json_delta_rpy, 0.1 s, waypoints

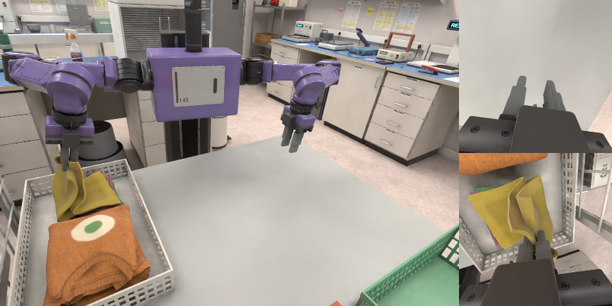R 422 -414 939, -6 -25 -97, 17 -96 24, 7. L 449 217 916, -7 -6 -100, -98 -16 8, 30. Base. Camera 1072 -246 1319, -80 32 -51, 35 94 5

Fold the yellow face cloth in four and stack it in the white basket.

{"right": {"position": {"x": 0.2, "y": 1.1, "z": -0.2}, "rotation": {"roll": -0.2, "pitch": 0.0, "yaw": -0.1}, "grip": 0.00}, "left": {"position": {"x": 0.4, "y": 0.0, "z": -0.1}, "rotation": {"roll": 0.0, "pitch": 0.2, "yaw": -0.2}}}
